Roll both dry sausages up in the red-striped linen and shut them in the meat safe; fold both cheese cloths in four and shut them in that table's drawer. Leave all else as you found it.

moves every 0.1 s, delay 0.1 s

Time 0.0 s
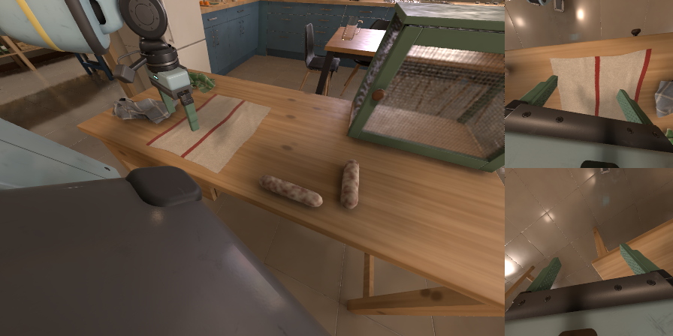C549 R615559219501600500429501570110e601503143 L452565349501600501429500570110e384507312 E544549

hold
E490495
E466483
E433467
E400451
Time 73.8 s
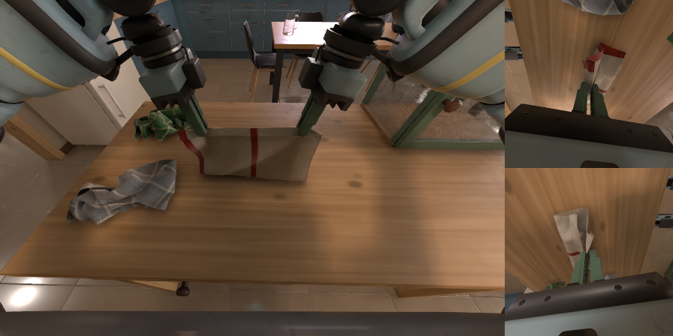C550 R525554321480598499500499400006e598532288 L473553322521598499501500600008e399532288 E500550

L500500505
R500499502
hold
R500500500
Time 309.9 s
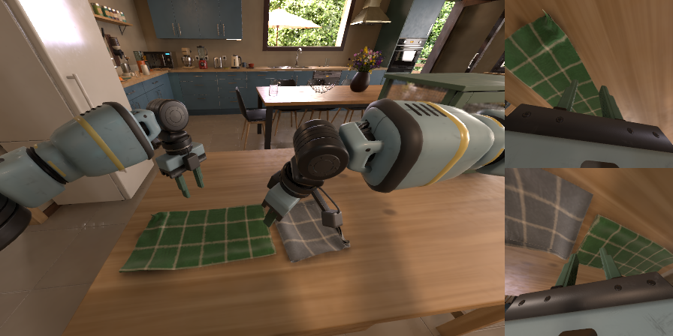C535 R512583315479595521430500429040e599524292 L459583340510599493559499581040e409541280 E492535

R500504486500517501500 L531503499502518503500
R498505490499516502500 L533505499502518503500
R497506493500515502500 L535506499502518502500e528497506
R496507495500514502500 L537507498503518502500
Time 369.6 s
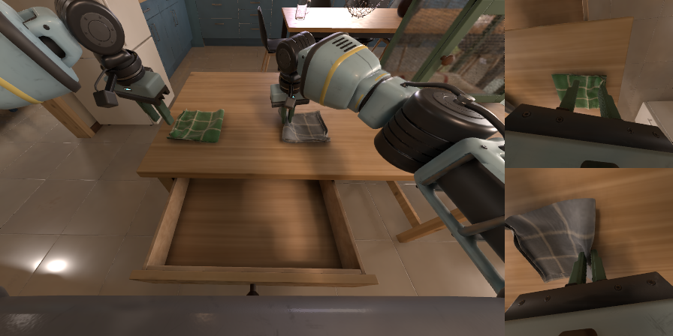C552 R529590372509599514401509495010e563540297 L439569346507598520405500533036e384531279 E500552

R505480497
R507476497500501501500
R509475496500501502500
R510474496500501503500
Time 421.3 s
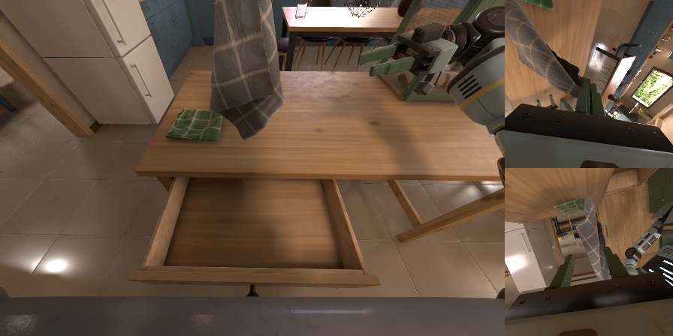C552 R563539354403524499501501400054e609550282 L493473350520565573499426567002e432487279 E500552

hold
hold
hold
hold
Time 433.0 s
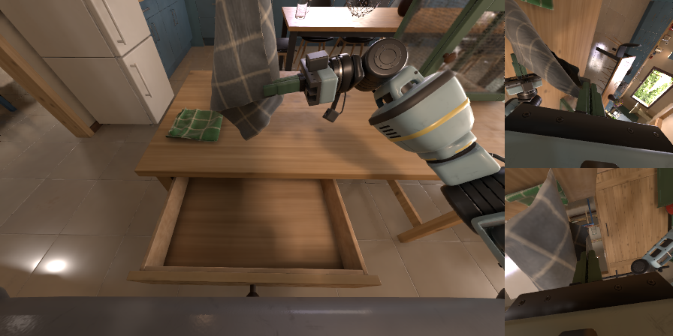C552 R505545338402521501499500400002e602565282 L493473350520565573499426567002e432487279 E500552

R507491501500500496500
R510488501501500495500 L498499499
R513485502501500493500 L498499499
R515482503500500492500 L497499500499500500500
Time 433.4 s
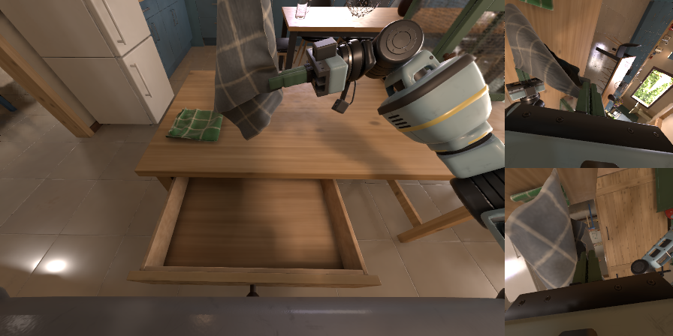C552 R508541339404527501499500400002e603561283 L492473350520565573499426567002e431487279 E500552

R516480503500500492500 L497499500
R516480503500500492500 L497500500
R515480503501500491500e502472503 L495500499500499501500
R514479503503500490500 L491501499499499501500
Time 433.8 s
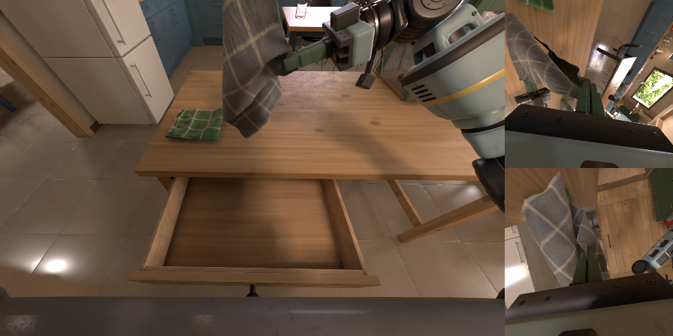C552 R515533340408539501499500400002e604552284 L491473350520566572499426568002e431487279 E500552

R513477504505501488500 L487501500
R511476505506501487500 L484502500498500500500
R510474506507501487500 L480502500498499500500
R511473506509502486500 L478503499498499501500
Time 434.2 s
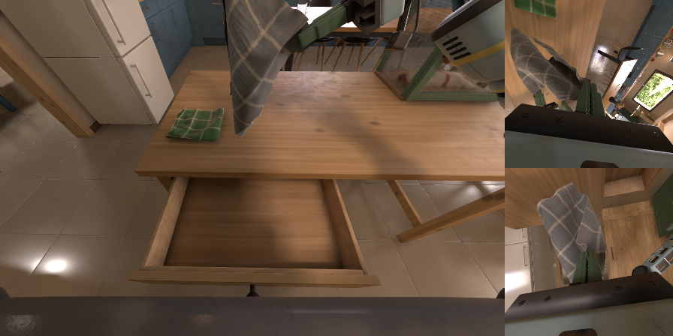C552 R521523342416554505499508400002e603538286 L485473350519568571499428569002e427487279 E500552

R511472506509502486500 L477503499498499501500
R511472506509502486500 L477503499497499501500
R510473506509502486500 L477504500
R509474506510502486500e489465496 L477505500498500501500
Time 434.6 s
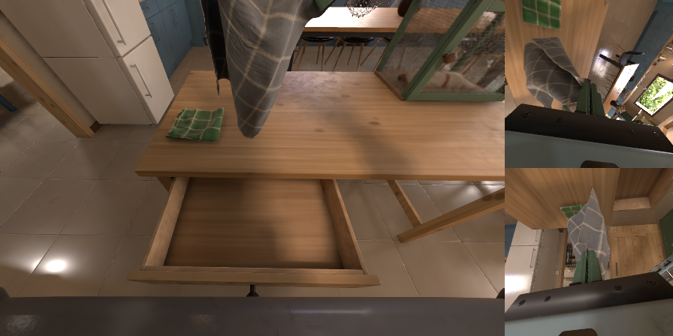C552 R526511345429569515499521402002e599524287 L475475350517570569499430572002e421488279 E500552

R506476506509503487500 L476506500497499501500
R502478505508504487500 L475507499496499501500
R497483505507504488500 L474509499496499501500
R493485505507504489500 L471511500495499501500e482504497
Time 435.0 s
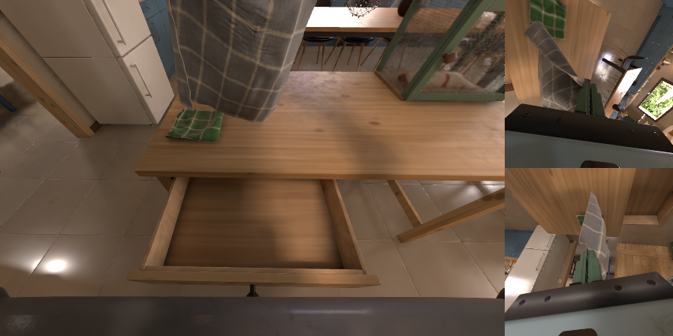C552 R528501347445579527500533406002e593510286 L465477349515574566499433575002e414491279 E500552

R491487505507504489500 L471513500494499502500
R491487504507505489500 L472513499494498502500
R491488504507505490500 L472513499495498502500
R491488504507505490500 L472512499495499501500
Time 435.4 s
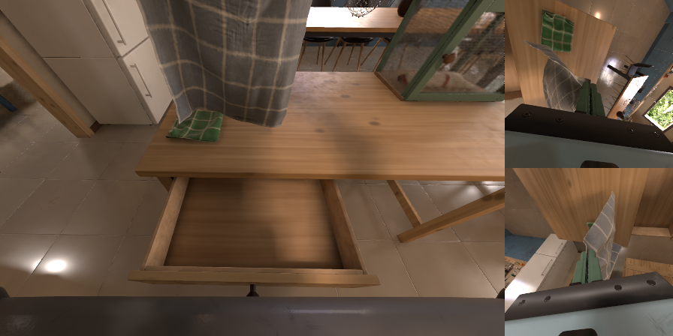C552 R524495349460583538500542409002e585502285 L453483349512579560499439580002e407493278 E500552

R491489503506504491500 L475511499495499501500
R492490502505504492500 L479510499496499501500
R495493502504503494500 L485507499497499501500
R497496501 L491504500498500501500
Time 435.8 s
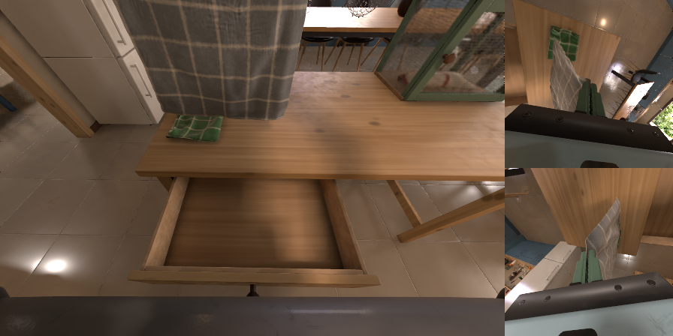C552 R521491350473584547501549413002e578495283 L442488349510583555498444583002e402496277 E500552

R500498501501501499500 L496502500
hold
hold
hold
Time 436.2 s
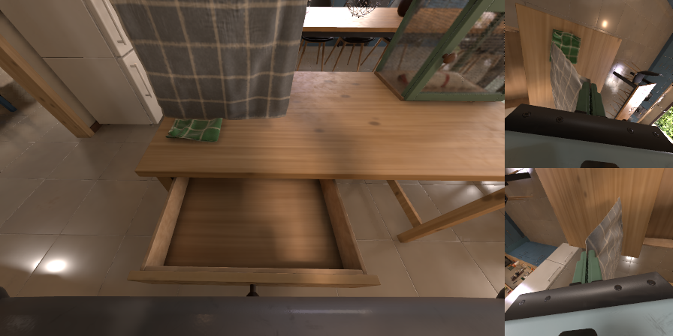C552 R520490350475584549501550414002e576494283 L441489349509583554499445584002e400497277 E500552

hold
hold
hold
hold
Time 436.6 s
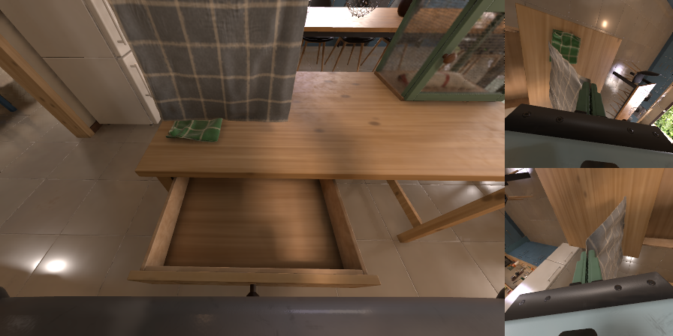C552 R520490350475584549501550414002e576494283 L441488349509583555499445584002e400497277 E500552

hold
hold
hold
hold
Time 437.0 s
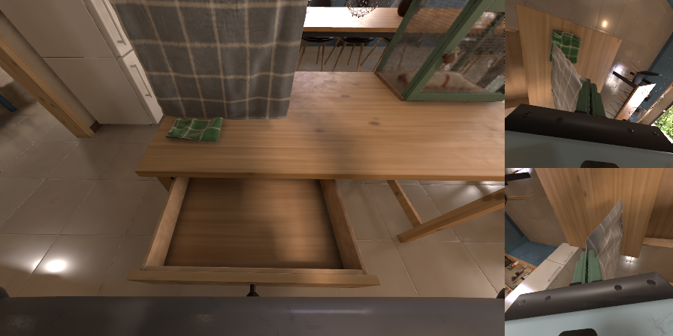C552 R520490350475584549501550414002e576494283 L441488349509583555499445584002e400497277 E500552

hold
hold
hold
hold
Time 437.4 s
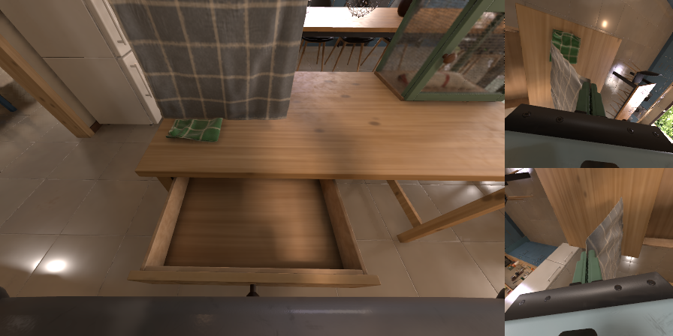C552 R520490350475584549501550414002e576494283 L441488349509583555499445584002e400497277 E500552

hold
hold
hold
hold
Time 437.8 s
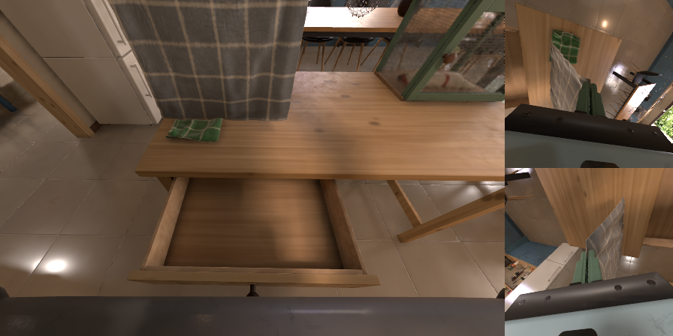C552 R520490350475584549501550414002e576494283 L441488349509583555499445584002e400497277 E500552

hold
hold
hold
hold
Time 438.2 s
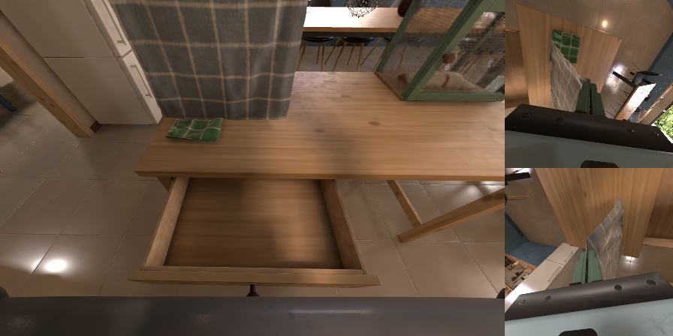C552 R520490350475584549501550414002e576494283 L441488349509583555499445584002e400497277 E500552

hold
B500499500
B501495500
B503491500
B504487500
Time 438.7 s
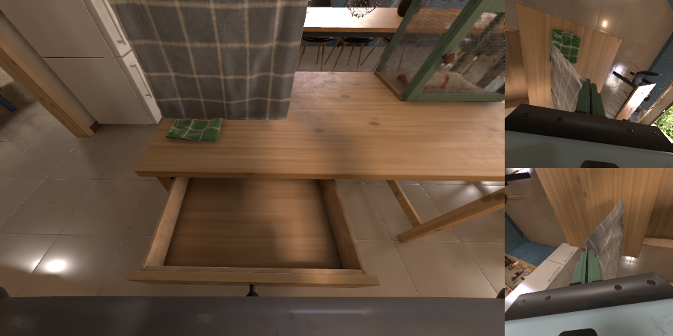C552 R520490350475584549501550414002e576494283 L441489349509583555499445584002e401497277 E500552

L501500501 B505482500
B507478500
R501500500 B508475499
B509472499
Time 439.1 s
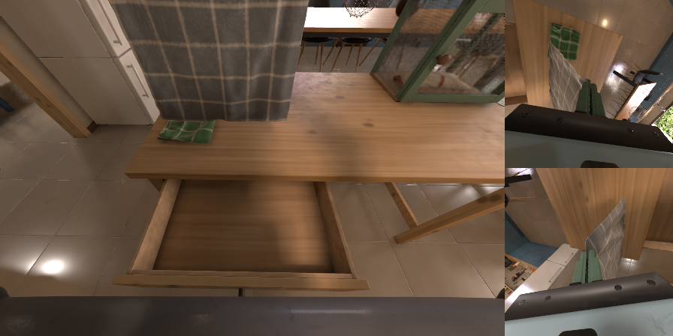C552 R520490350475584549501550414002e576494283 L441488349509583555499445584002e401497277 E500552

B510469500
B511467500
B511465500
B511464499
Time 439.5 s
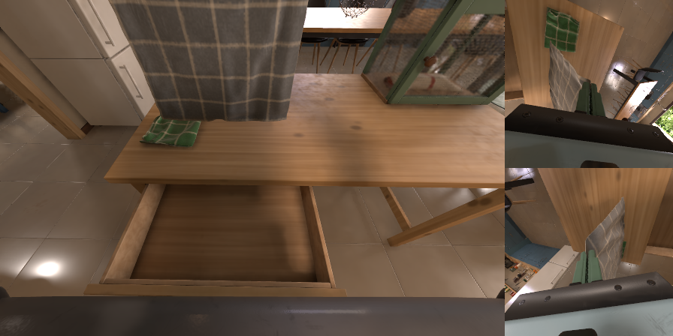C552 R520490350475584549501550414002e576494283 L441488349509583555499445584002e401497277 E500552

B512462499
B512462500
B512462500
B512462500
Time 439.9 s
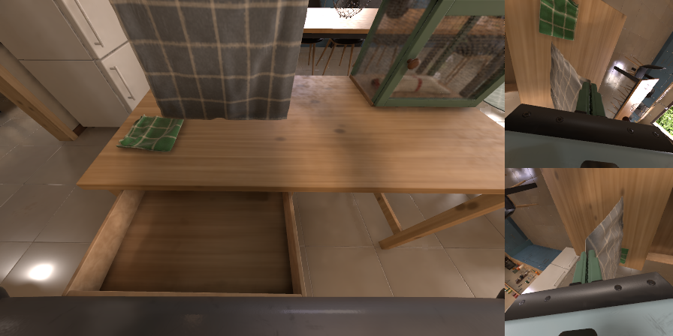C552 R520490350475584549501550414002e575494283 L441488349509583555499445584002e400497277 E500552

B512463499
B511465499
B510467500
B510469500
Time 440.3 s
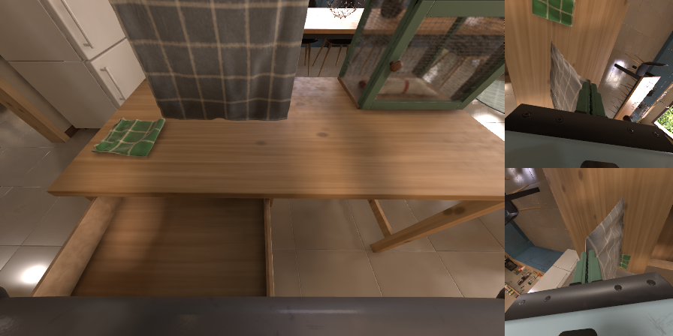C552 R520490350475584549501550414002e575494282 L441488349509583555499445584002e400497277 E500552

B509472500
B508475500
B507479500
B505483499
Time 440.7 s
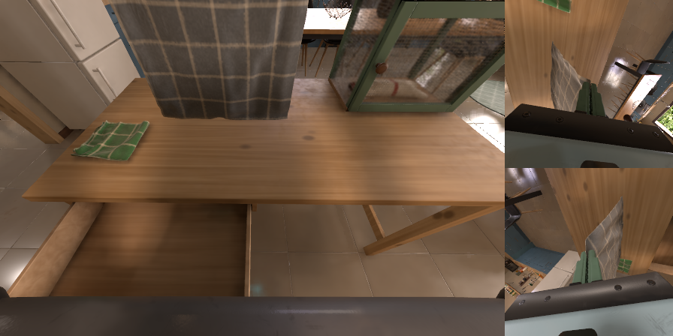C552 R520490350475584548501550414002e575494282 L441488349509583554499445584002e400497277 E500552

B504487499
B503491500
B502495500
hold
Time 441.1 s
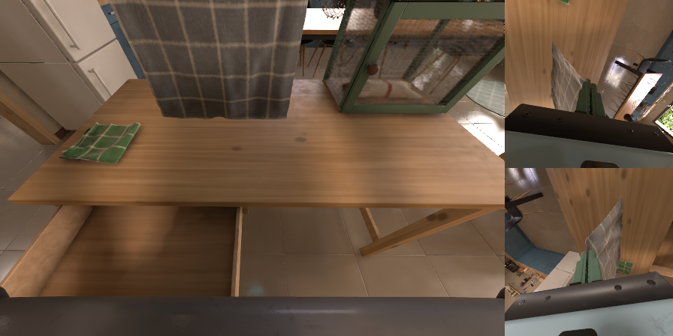C552 R520490350475584549501550414002e575494283 L441488349509583555499445584002e400497277 E500552

hold
hold
hold
hold
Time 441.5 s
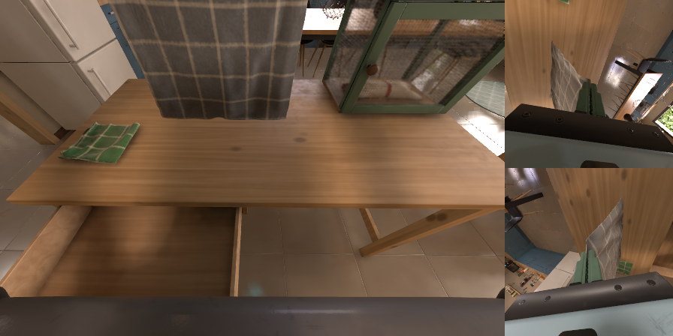C552 R520490350475584549501550414002e576494283 L441488349509583555499445584002e401497277 E500552

hold
hold
hold
hold
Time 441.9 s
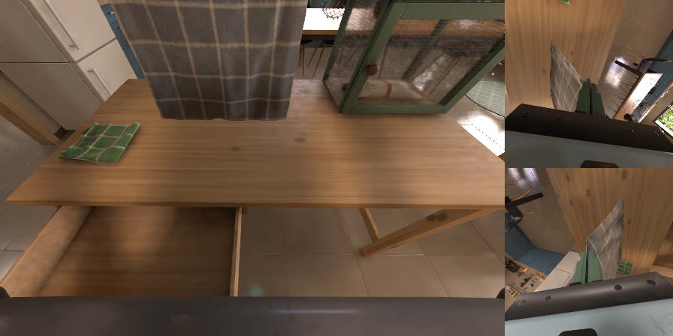C552 R520490350475584549501550414002e576494283 L441488349509583555499445584002e400497277 E500552

hold
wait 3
R499502501 L499502501499500500500
R499505501499500500500 L498505502498500500500
R498508503497501500500 L497509504497500500500
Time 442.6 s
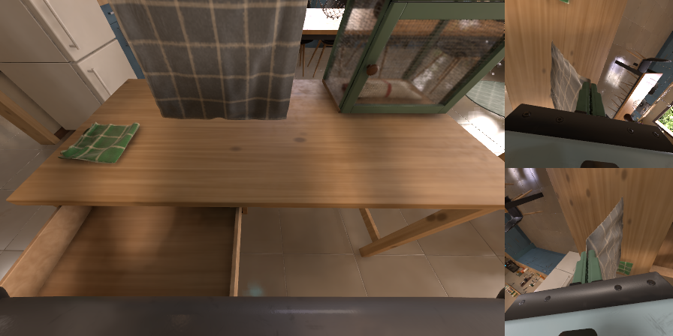C552 R520490351475584549501550414002e576494283 L440489349509584554499446584002e401497277 E500552

R496511504496501499500 L496512505496501500500
R495514505496501499500 L495516507494501500500
R495516505496501500500 L494517508493501500500
R495517505496501500500 L495518508493501500500
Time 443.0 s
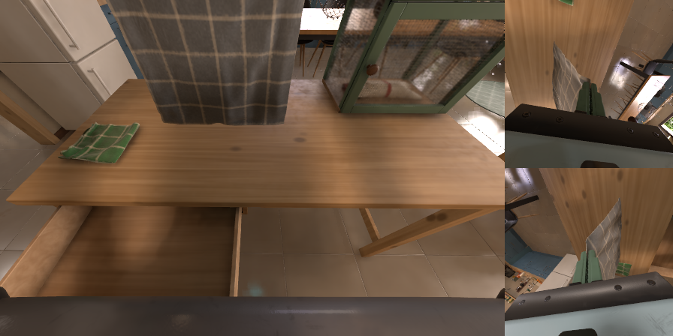C552 R519495352476586544500546411002e573496284 L439494351510587549500451587002e401499279 E500552

R495518505495501499500 L495518507493501500500
R495518502495501499500 L495519504494500500500
R496519498495500500500 L495519500494500500500
R498520493495500500500 L497521494494500500500
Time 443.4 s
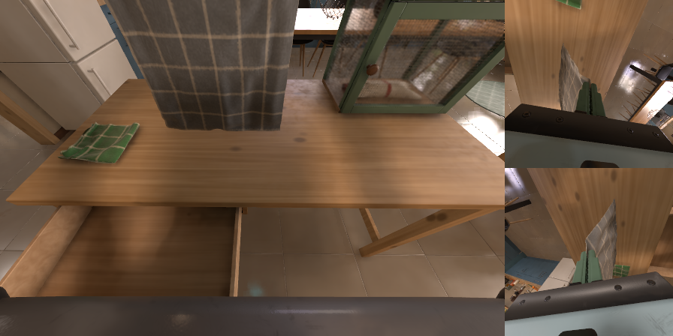C552 R516503354478590539499539408002e570499286 L437501354510591540500460592002e403502281 E500552

R499520488495500500500 L499521488495501500500
R500521484496500500500 L499521484495501500500
R500522480496500500500e519511501 L499521480495500500500e480512495
R500523477495500500500 L500522477495500500500e478509490
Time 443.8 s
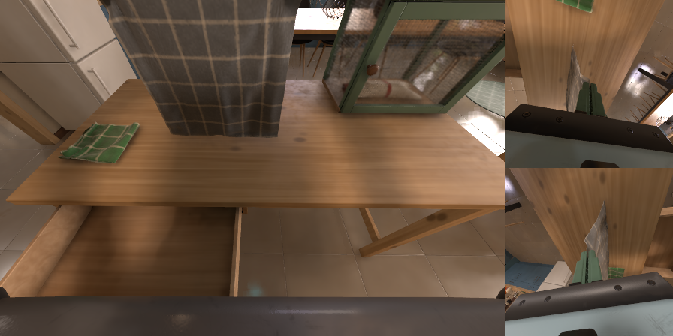C552 R515511349478592533499534406002e575504288 L436510350511594533501467594002e398507281 E500552

R500521475495500500500 L500522475495500499500e477505487
R500521473494500500500 L499521473495500499500
R500521472494500500500 L499521472495500500500
R500522472495500500500 L500521472495500500500
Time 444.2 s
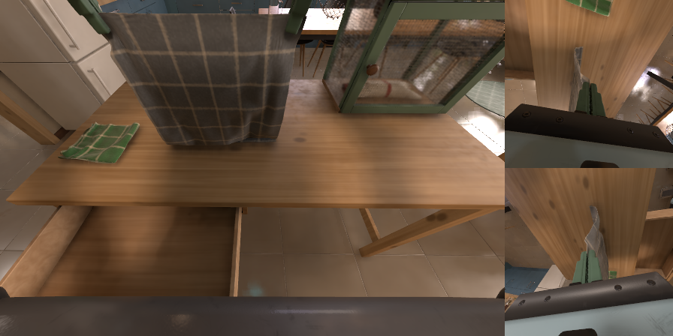C552 R515521339478594527499527404002e583509289 L436520340511596527501473596002e388511277 E500552

R501522472495500500500 L500521472494500500500e483506488
R500522471494500500500 L500521471494500500500e482502484
R500521471494499500500 L500521471495500500500e483504485
R500521471495499500500 L500521471495500499500
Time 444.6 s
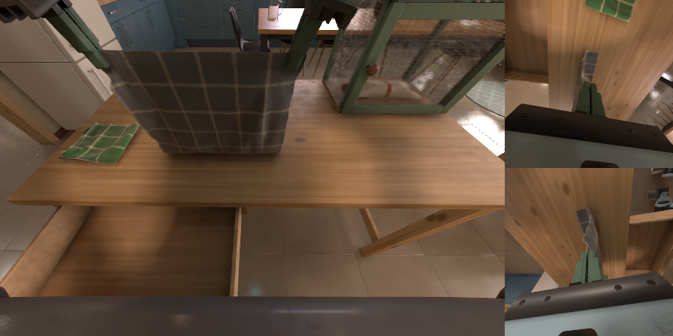C552 R515530326478595520499520402002e590515288 L436529327510598520501480598002e380514271 E500552

R500521472495500500500 L499521472495500499500
R500522472495500500500e510508498 L499521472495500500500
R500521472495500500500 L500520472495500500500
R500519473495500500500 L500519473495500500500
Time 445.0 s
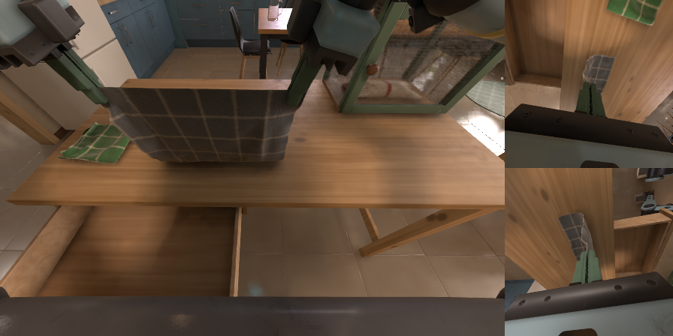C552 R515540314477596514499514401002e595520288 L435539315511599513501486599002e374518266 E500552

R500518474495500500500 L500518474495500500500
R500516476495500500500 L500516476495500500500
R501515477496500500500 L500514476496500500500
R500514477496500500500 L500513477496500500500
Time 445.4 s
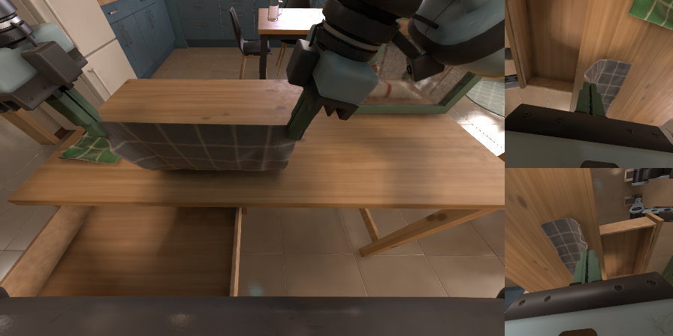C552 R515548303477597507499507400002e598524287 L435547304510599507501493600002e370522262 E500552

R500513477496500500500 L500513478496500500500
R500511480497500499500 L499511481497500500500e493502490
R500510484497499500500 L500509483497501500500
R500507488e504500499 L500506487
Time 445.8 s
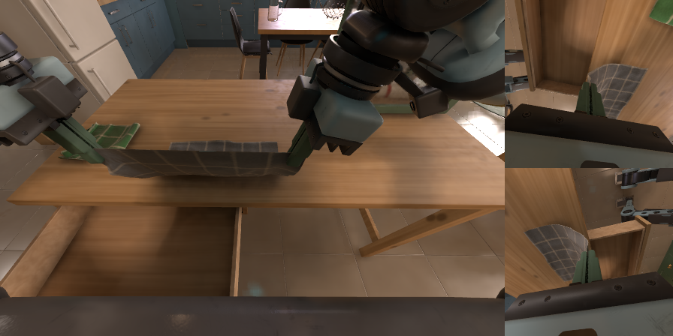C552 R515553294478597503499502400002e599527287 L435552295510599502501498600002e366524258 E500552

R501504492498500500500e504499498 L500504493499500500500
L500502497
R500501499
hold
